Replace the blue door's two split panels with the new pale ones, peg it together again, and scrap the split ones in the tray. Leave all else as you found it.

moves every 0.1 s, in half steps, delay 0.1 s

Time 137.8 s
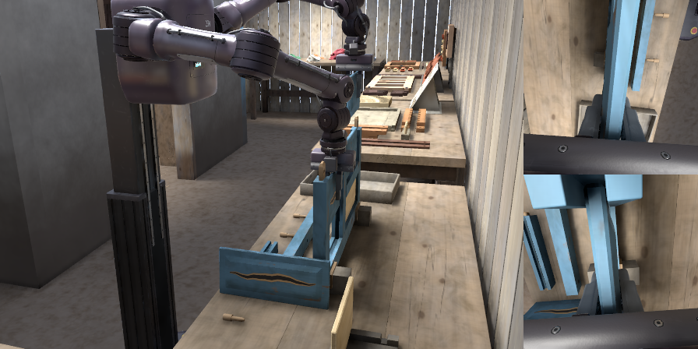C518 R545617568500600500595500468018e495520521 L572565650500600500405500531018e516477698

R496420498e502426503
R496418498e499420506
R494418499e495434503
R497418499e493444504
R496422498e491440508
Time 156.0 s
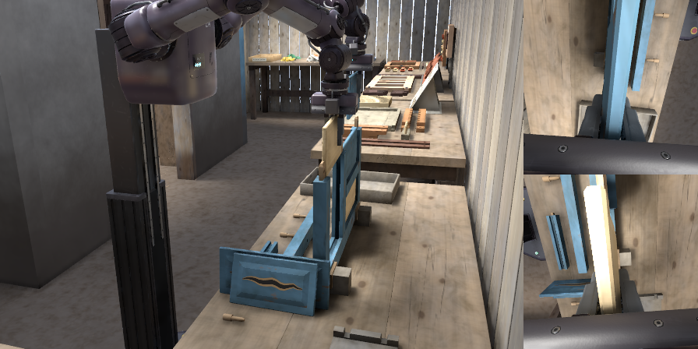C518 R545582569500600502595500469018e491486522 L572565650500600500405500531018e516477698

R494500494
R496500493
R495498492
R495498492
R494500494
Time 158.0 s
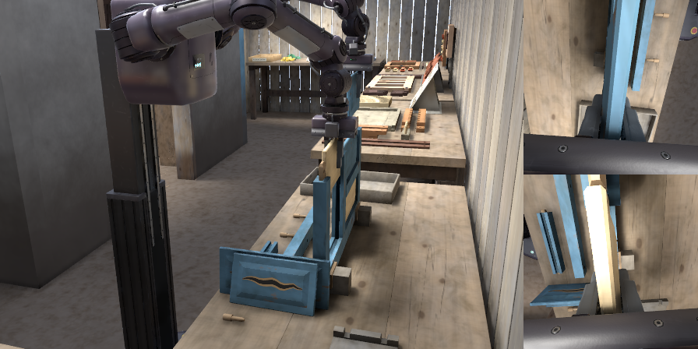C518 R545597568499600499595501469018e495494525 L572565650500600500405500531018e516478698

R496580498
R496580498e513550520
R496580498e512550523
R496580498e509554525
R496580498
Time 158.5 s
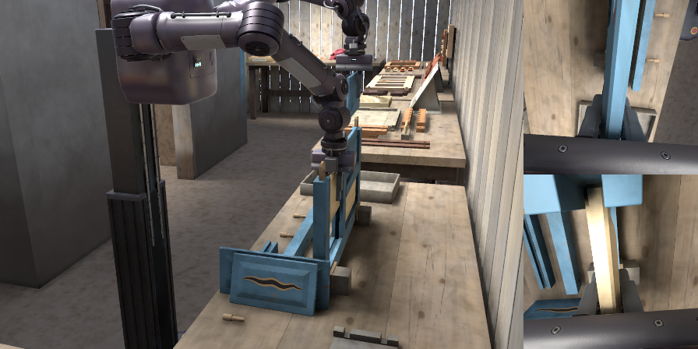C518 R545620568499600499595501469018e498508529 L572565650500600500405500531018e516477698

R497576499
R497568499e495568518
R497558499e492560517
R496544498e497540521
R497530499e496532517
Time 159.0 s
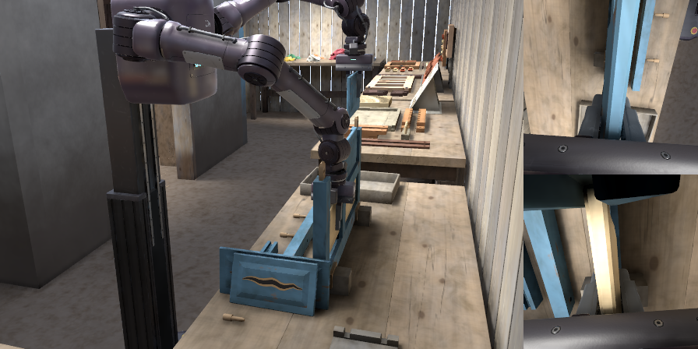C518 R545642568499600499595501469018e498524533 L572565650500600500405500531018e516477698

R497522499e497530514
R496518498e495526510
R497508499e496516509
R496504498500500500500e498508508
hold
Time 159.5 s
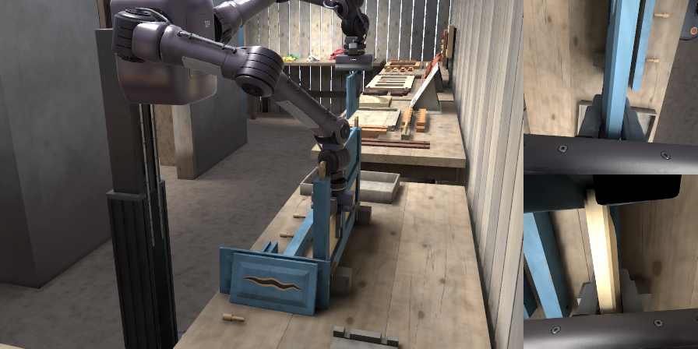C518 R545647568499600499595500469018e497531535 L572565650500600500405500531018e516477698

hold
R499498498
hold
hold
hold
R497496499
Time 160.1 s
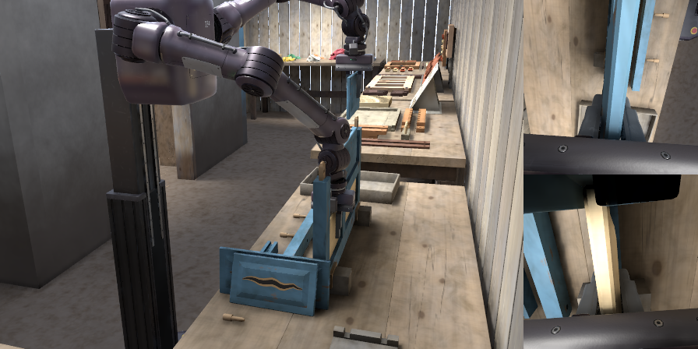C518 R545647568499600499595500469018e497531535 L572565650500600500405500531018e516477698

hold
hold
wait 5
R497498499500500500524
hold
hold
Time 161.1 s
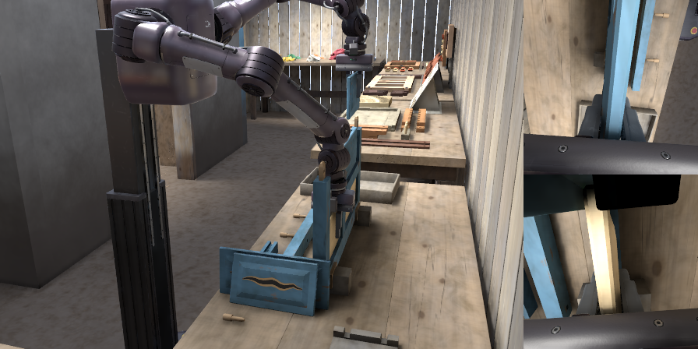C518 R545647568499600499595500469018e497531535 L572565650500600500405500531018e516477698

hold
hold
hold
R493496497
R493488497
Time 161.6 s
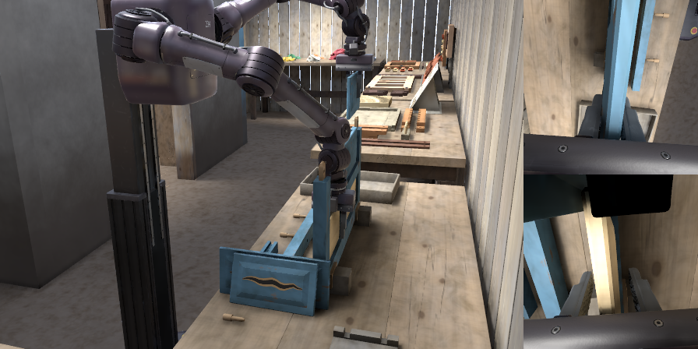C518 R546647569499600499595500469042e497531535 L572565650500600500405500531018e516477698

R495478496
R496454498
R497428499
R496414498
R493414500502500499510
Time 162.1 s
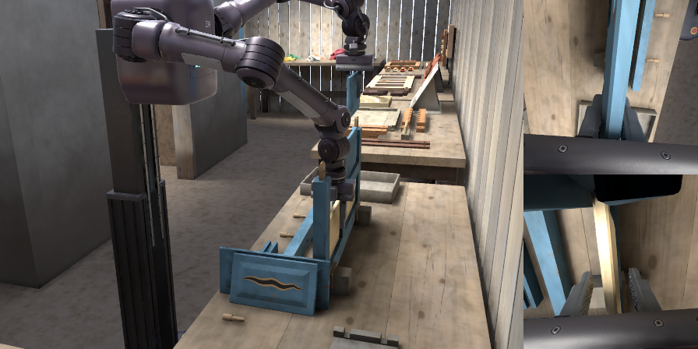C518 R545639568500600499595500469042e497524530 L572565650500600500405500531018e516477698

R478432507e498456478
R460458511
R430484521
R407502529
R394518534
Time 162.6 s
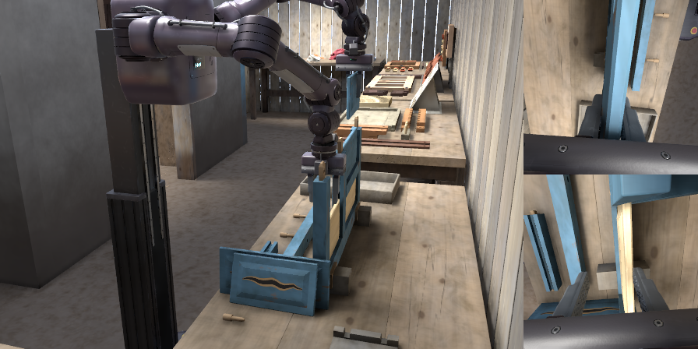C518 R537622571500600500595500469052e496514522 L572565650500600500405500531018e516477698

R393532537e497526499
R400554537e501540513
R410572538e502554522
R423582535e500564531
R434584530e497564533
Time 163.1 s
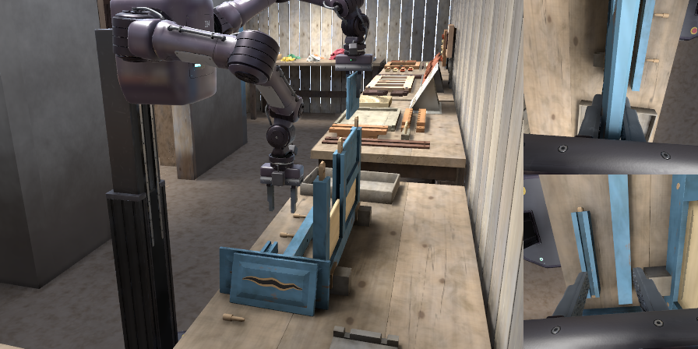C518 R512632580500600500595500469052e494523522 L572565650500600500405500531018e516478698

R454582520e493560530
R473576510e493550526
R488558503e493538519
R496536500e490532506
R499518498e490520499
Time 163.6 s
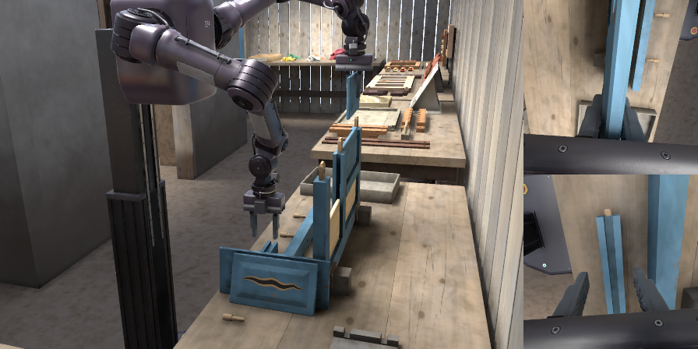C518 R499655586500600500595500469052e493538529 L572565650500600500405500531018e516478698

hold
hold
hold
R495504492
R493514481e488516484
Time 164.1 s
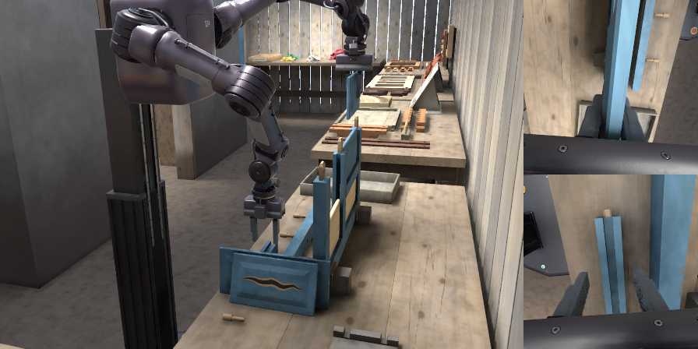C518 R499658586500600500595500469052e492541529 L572565650500600500405500531018e516477698

R491528475e479528478
R492540472e479530485
R493546481e479534497
R495546492e476538503
R496538498e484530508
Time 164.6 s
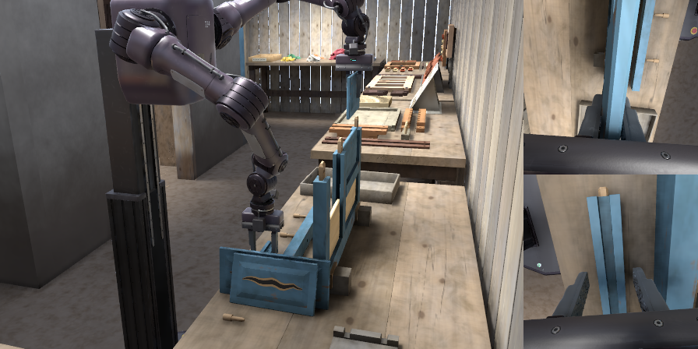C518 R498667581500600500595500469052e487548526 L572565650500600500405500531018e516478698

R499526498
R499512498
hold
R497500499
R497498499500500500460
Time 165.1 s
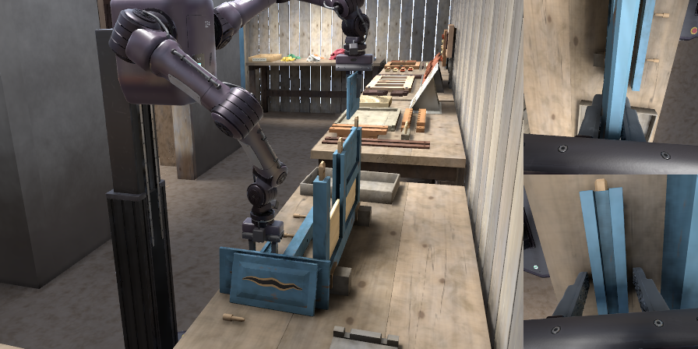C518 R498673581500600500595500469052e484552527 L572565650500600500405500531018e516478698

R497498499500500500460
R498498501500500500460
hold
R497500499500500500463
hold
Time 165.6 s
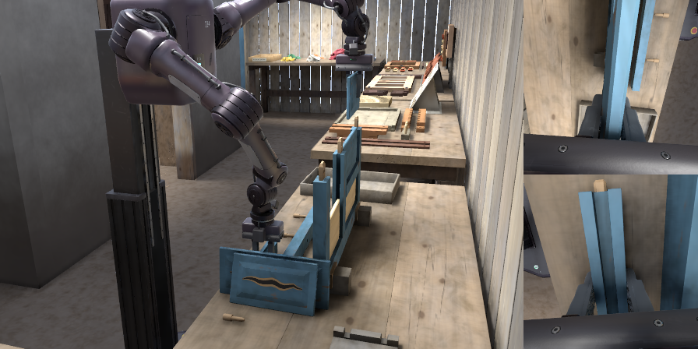C518 R498673581500600500595500469032e484552527 L572565650500600500405500531018e516478698

hold
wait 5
R498498497
R498488497
R499472498
R500450500
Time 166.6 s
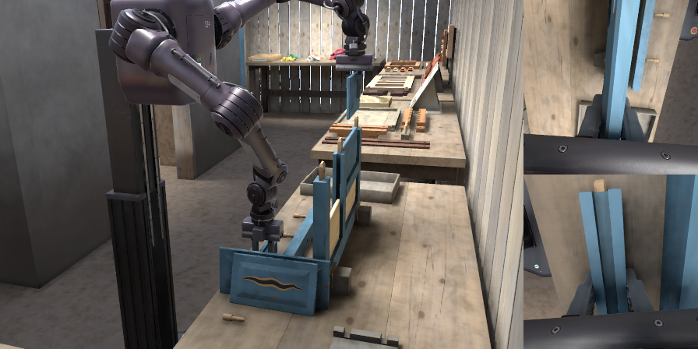C518 R497672580500600500595500469032e484552526 L572565650500600500405500531018e516478698

R500428500
R505414497
R513406494e516446473
R523398492e517438475
R529390489e513438475
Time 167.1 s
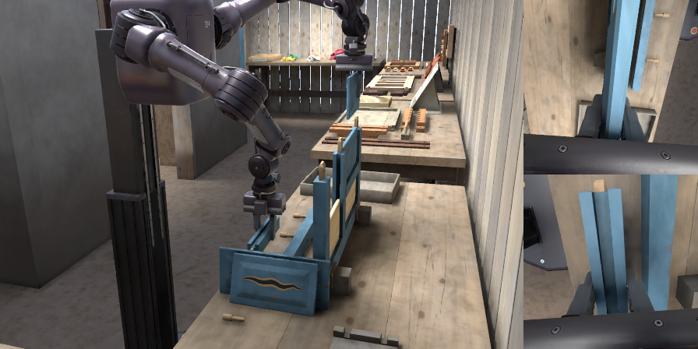C518 R500650580500600500595500469032e487541519 L572565650500600500405500531018e516478698

R530386488e511436476
R530388488e509436480
R530388488e506436484
R533386488e508422490
R533386488e510398496
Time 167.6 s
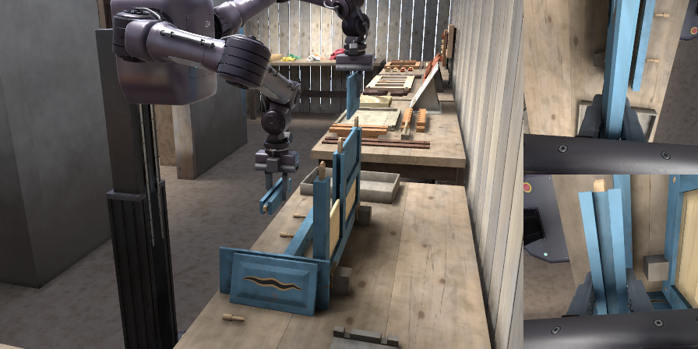C518 R508622577500600500595500469032e489524512 L572565650500600500405500531018e516477698

R533388488e504378502
R533392488e495386508
R538398485e488398510
R548410482e486422511
R557422478e490450511
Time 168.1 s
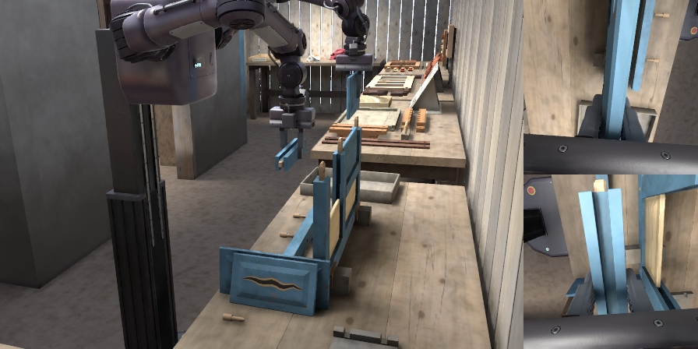C518 R520589573500600500595500469032e489494513 L572565650500600500405500531018e516478698

R563438476e496464517
R565456475e501462528
R563480476e508476531
R560498479e516498528
R543506482e516510521
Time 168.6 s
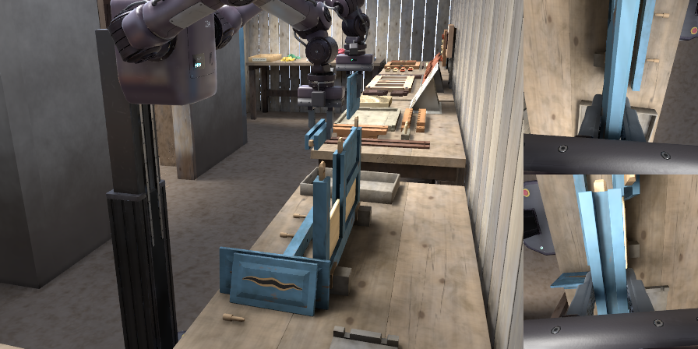C518 R538578567499600500595501469032e487482518 L572565650500600500405500531018e516477698

R527504487e511506517
R512502492e506506510
hold
hold
hold
